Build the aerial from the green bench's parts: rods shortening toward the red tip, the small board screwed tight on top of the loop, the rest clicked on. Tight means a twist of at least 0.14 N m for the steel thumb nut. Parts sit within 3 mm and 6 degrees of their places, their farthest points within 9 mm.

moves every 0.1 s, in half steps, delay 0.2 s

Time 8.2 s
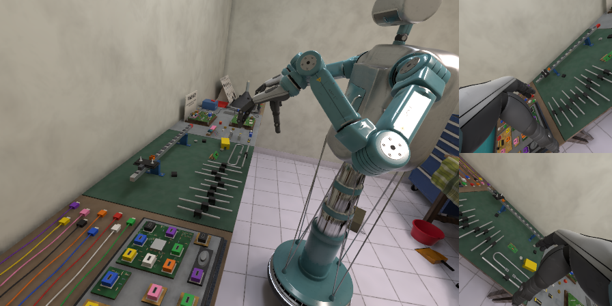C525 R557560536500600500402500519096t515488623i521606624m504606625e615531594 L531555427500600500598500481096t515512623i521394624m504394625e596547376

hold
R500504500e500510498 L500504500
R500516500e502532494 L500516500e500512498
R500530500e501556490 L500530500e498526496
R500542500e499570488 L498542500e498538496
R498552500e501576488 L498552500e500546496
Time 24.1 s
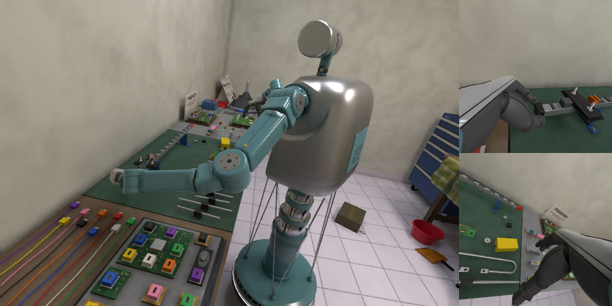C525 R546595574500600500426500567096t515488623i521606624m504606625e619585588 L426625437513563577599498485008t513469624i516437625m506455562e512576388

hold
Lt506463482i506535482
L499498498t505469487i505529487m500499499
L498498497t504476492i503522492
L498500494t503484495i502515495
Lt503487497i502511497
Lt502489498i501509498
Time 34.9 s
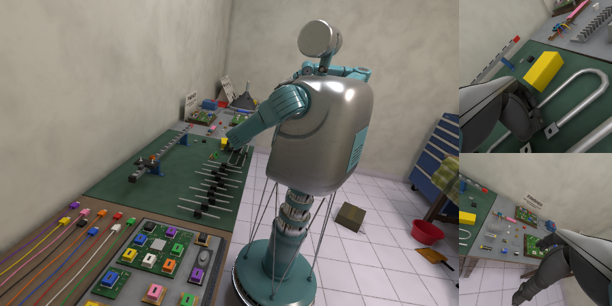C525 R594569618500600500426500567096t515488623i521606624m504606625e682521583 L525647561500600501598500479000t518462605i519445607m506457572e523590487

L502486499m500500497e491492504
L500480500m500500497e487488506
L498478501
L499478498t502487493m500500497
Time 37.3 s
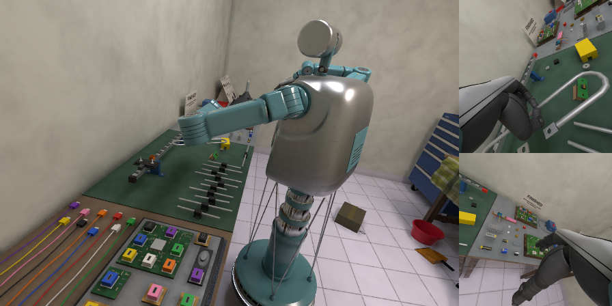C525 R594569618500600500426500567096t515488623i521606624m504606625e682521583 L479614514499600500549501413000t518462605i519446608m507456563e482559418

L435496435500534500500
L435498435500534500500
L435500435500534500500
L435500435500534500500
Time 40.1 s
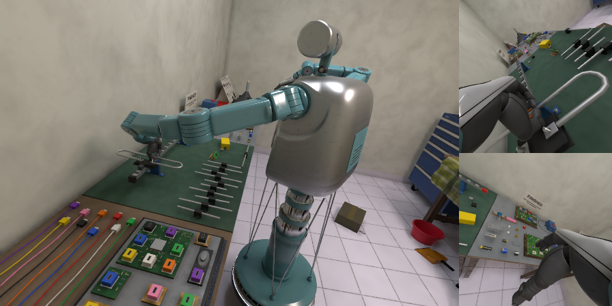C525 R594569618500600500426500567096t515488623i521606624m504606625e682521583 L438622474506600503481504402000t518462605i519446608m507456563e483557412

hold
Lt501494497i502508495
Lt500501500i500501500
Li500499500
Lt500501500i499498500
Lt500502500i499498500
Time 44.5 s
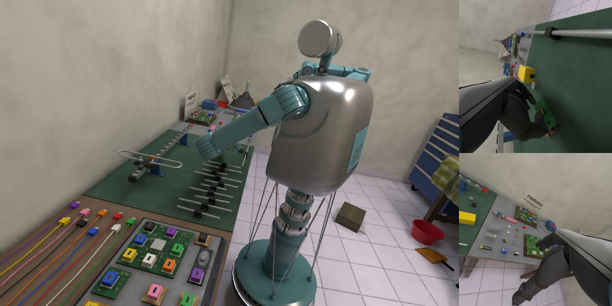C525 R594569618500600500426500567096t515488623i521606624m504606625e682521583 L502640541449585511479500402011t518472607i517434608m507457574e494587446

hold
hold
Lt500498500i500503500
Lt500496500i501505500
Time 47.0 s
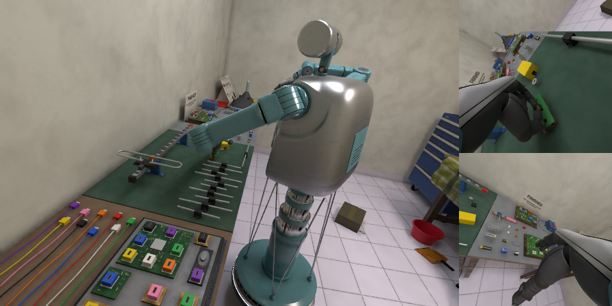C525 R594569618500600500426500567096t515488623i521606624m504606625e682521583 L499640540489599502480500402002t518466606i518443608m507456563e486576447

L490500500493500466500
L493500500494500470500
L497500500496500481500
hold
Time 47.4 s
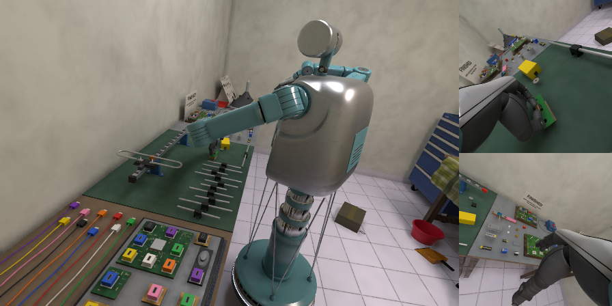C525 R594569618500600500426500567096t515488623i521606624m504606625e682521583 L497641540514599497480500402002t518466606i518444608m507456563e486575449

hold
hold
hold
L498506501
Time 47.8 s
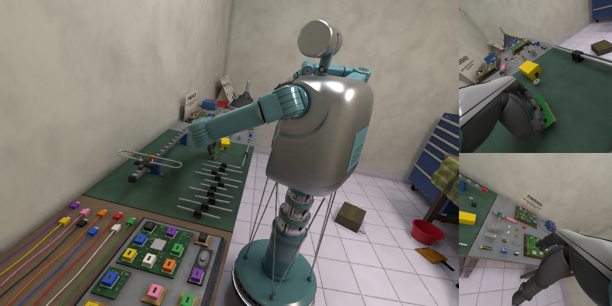C525 R594569618500600500426500567096t515488623i521606624m504606625e682521583 L497641540520598496480501402002t518466606i518444608m507456563e486576449

L498510501
L498512501500498500500
L498510501t500497499i501504498m500499499
L498508501t500499499i500502499m500499500
Lt500501500i500499500m500501500
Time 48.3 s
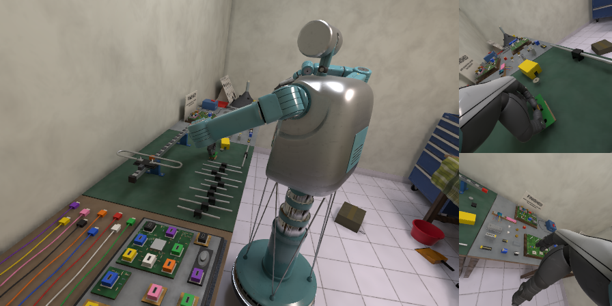C525 R594569618500600500426500567096t515488623i521606624m504606625e682521583 L497642540520598497480501402002t518466606i518444608m507456563e487576450

L500502500t500502500m500501501
Lt500502500i500498500
Lt500503500i500497500
Lt500506501i499492500m500500501
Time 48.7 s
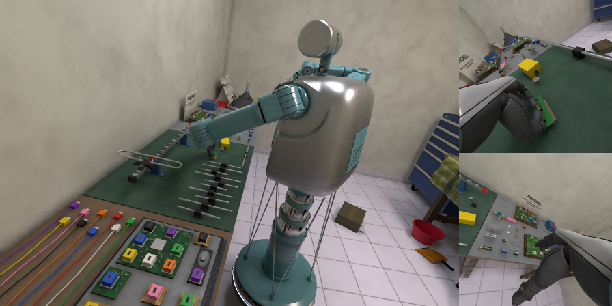C525 R594569618500600500426500567096t515488623i521606624m504606625e682521583 L497643540520598497481501402003t518467606i518442608m507456563e487577450

Lt500504500m500501506
Lt500501500m500500506
Lm500500506
L500498500m500500505
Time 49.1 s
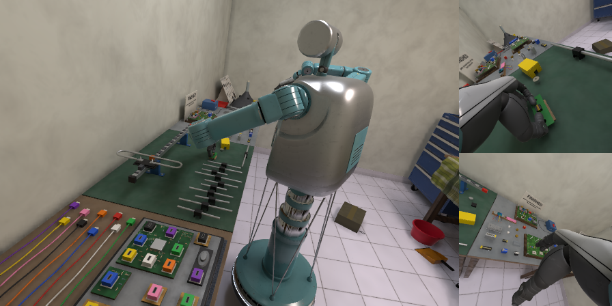C525 R594569618500600500426500567096t515488623i521606624m504606625e682521583 L497643540520598497481501402012t518473607i518435608m507457567e487577450

L500484500500498500500
L500472500500494500500m500500503
L500478500500484503500
L502490499498472504500
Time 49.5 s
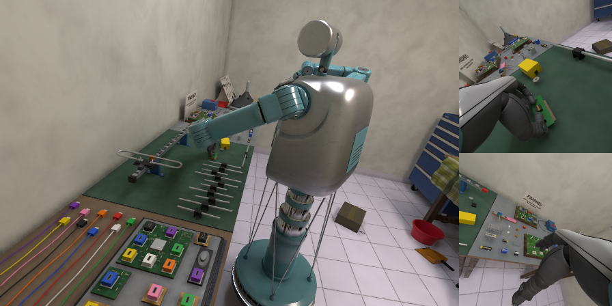C525 R594569618500600500426500567096t515488623i521606624m504606625e682521583 L497641540520598497482501402011t518472607i517434608m507457573e486576449

L502496499496462505500
L502496499496460505500
L503496498498460504500
L503498498498460504500e506510491
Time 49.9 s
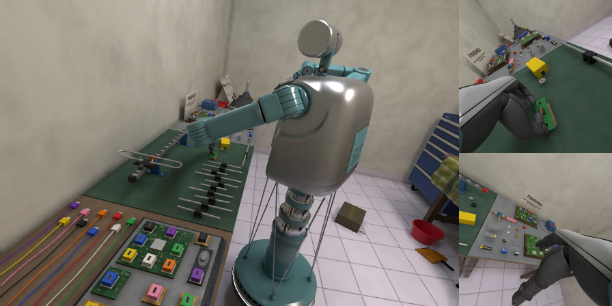C525 R594569618500600500426500567096t515488623i521606624m504606625e682521583 L497639540518598499503498400012t518472607i517434608m507457574e485575446

L502498499496460505500
L500498500496460505500
L502498499496458505500
L502498499498458504500
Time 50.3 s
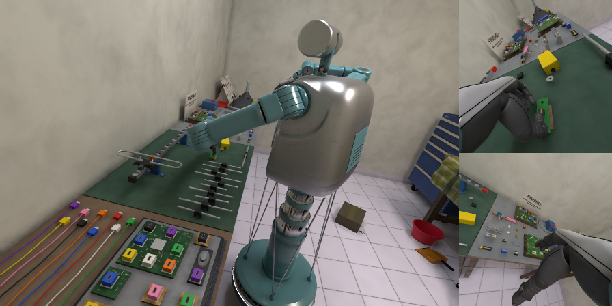C525 R594569618500600500426500567096t515488623i521606624m504606625e682521583 L497638540515599501527497404012t518472607i517434608m507457574e487577445

L503498500498460504500
L502498499496460505500
L502498499496460505500
L502498499496460505500
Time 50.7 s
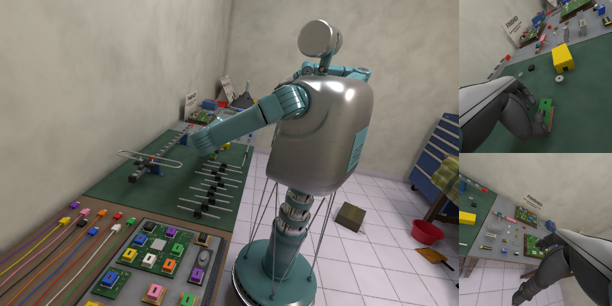C525 R594569618500600500426500567096t515488623i521606624m504606625e682521583 L497638539511599503557496418012t518472607i517434608m507457574e491583447

L504498499496462505500
L504498499497462507500e516514530
L502498499497460507500
L500498500496460505500
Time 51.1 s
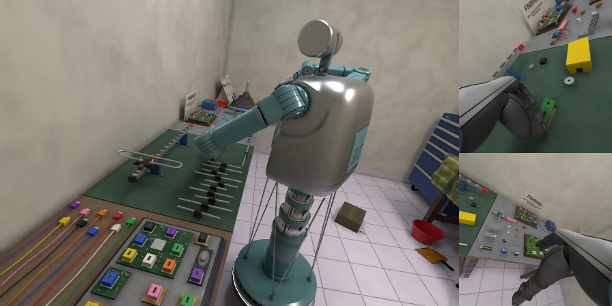C525 R594569618500600500426500567096t515488623i521606624m504606625e682521583 L498637539507600503576497435012t518472607i517434608m507457574e494586450

L503498500495460503500
L503498500496462505500
L502498499496464505500
L502498499496470505500
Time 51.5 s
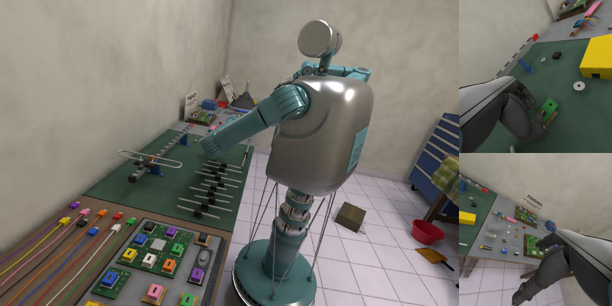C525 R594569618500600500426500567096t515488623i521606624m504606625e682521583 L498637539502600502593499463012t518472607i517434608m507457574e499590459

L503500500497482502500
hold
hold
hold
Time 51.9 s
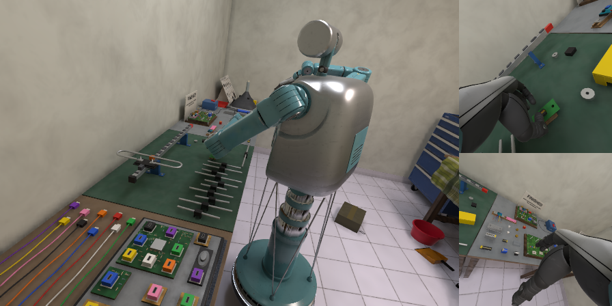C525 R594569618500600500426500567096t515488623i521606624m504606625e682521583 L498637539500600500598500480012t518472607i517434608m507457574e503591463

hold
L499514498
L498526497501502502500
L498532497e500504493
L499528498500502500500
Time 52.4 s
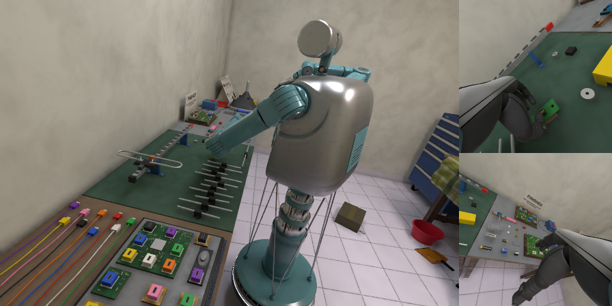C525 R594569618500600500426500567096t515488623i521606624m504606625e682521583 L498638539500600500598500479012t518472607i517434608m507457574e503592462

L497516500
L500508500
hold
Lt500497500i500503500
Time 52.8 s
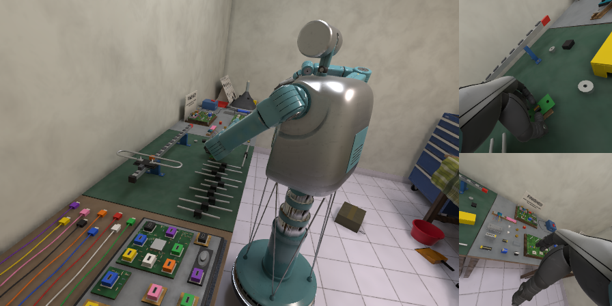C525 R594569618500600500426500567096t515488623i521606624m504606625e682521583 L498643538499600500598501478012t518472607i517434608m507457574e503592462

Lt500495500i501506500
hold
Lt500499500i500501499
Lt500500499i500502498m500500499
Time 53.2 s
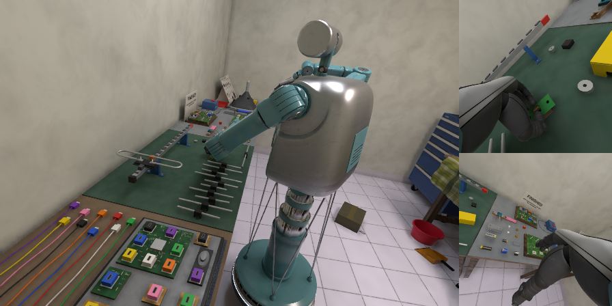C525 R594569618500600500426500567096t515488623i521606624m504606625e682521583 L498643538499600500598501478007t518469607i518437609m507457574e503592462

Lt500498498i501504497m500500497
L500498500t500496498i501506498
L500490500m500500497
L499484498t500497501i500502502m499500502
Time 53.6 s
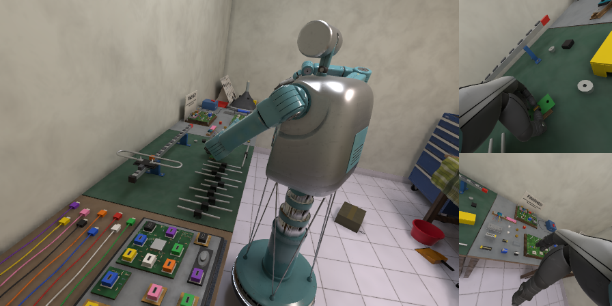C525 R594569618500600500426500567096t515488623i521606624m504606625e682521583 L498643538499600500598501478004t518468606i518440606m507457572e503592462

L494480495500502500500t500501501i500499501
L488478486500508500500t500499499i500501499m500499500
L475472471500518500500t501496498i501504497m500500497
L458468454500528500500
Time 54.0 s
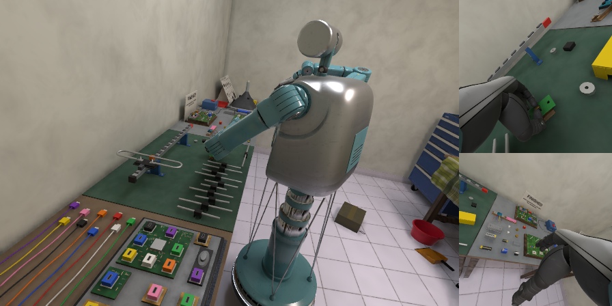C525 R594569618500600500426500567096t515488623i521606624m504606625e682521583 L497641538499600500598501478002t518466606i519441608m506457573e502592461

L447464442500534500500t501495498i501505498m500500497
L444462437500538500500t500495498m500500497e447450403
L443460435500538500500m500500497e452440399
L441460436500538500500m500500497
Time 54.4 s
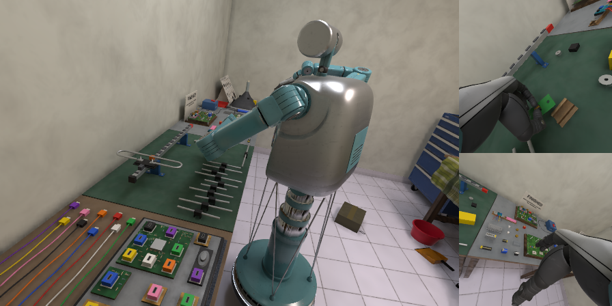C525 R593569618500600500426500567096t515488623i521606624m504606625e682521583 L488633528499600500591501458001t518465606i519442607m506457569e491584443

L441460436499538498500m500500497
L443460435499540498500
L443460435500538500500i500505498m500499498
L443462435500538500500
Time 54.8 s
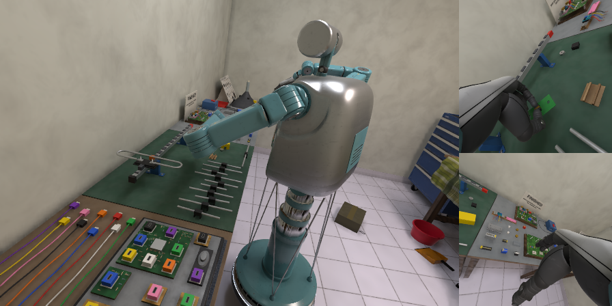C525 R594569618500600500426500567096t515488623i521606624m504606625e682521583 L478626516499600500578501437001t518465606i519442607m506457566e486574428

L441462434500538500500
L440460435500540500500i501506497m500499499
L443460435499540498500
L443460435499538498500
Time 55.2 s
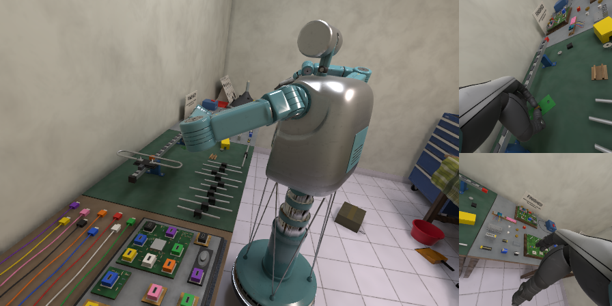C525 R594569618500600500426500567096t515488623i521606624m504606625e682521583 L464617501499600500554501416002t518465606i518442607m506456564e486557407

L443466435500538500500
L441472436500540500500
L443482435500540500500
L444492437500540500500
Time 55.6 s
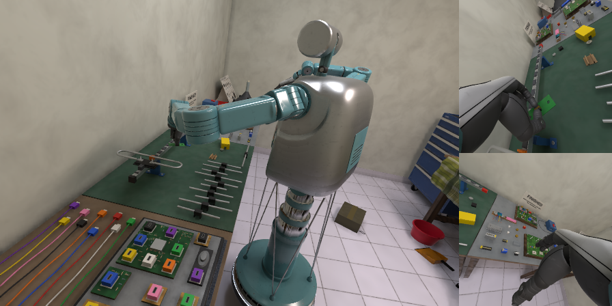C525 R594569618500600500426500567096t515488623i521606624m504606625e682521583 L454610489499600500533500406002t518465606i518442607m506455563e488550400

L444504437498540501500
L444514437498540501500
L445520438500540500500
L448522443500536500500
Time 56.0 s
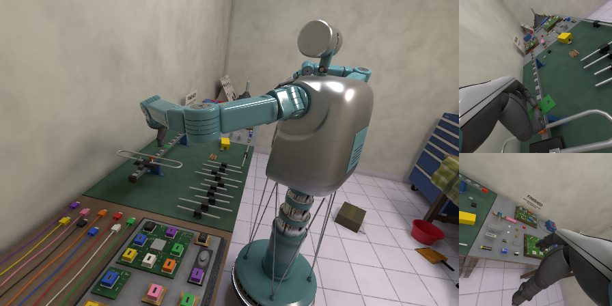C525 R594569618500600500426500567096t515488623i521606624m504606625e682521583 L441608475499600500506500400002t518465606i518442607m506455563e488549400

L465528461498524501500e484514536
L483530480498512501500
L494520492
L498510497498502501500
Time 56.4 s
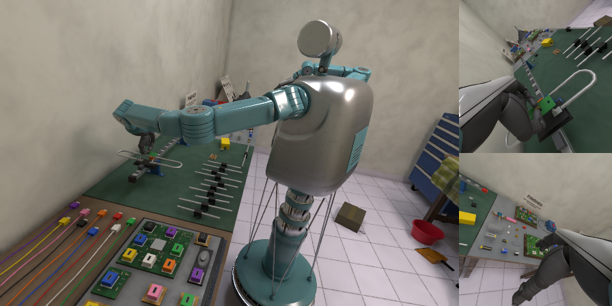C525 R593569618500600500426500567096t515488623i521606624m504606625e682521583 L431613464499600501481501402002t518465606i518442607m506455563e484554408

hold
hold
hold
L498502501502500496500
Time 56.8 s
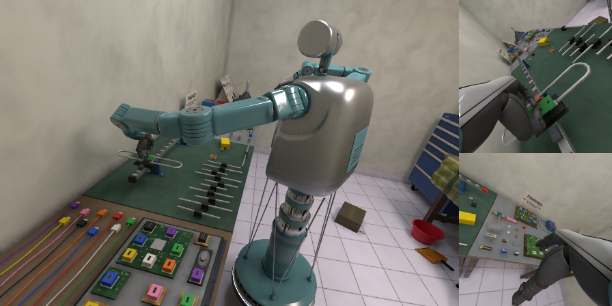C525 R594569618500600500426500567096t515488623i521606624m504606625e682521583 L431615463499600501479500402002t518465606i518442607m506455563e484554409

L497504502504500492500
L498510504504500492500
L500514503501500494500
L500520500
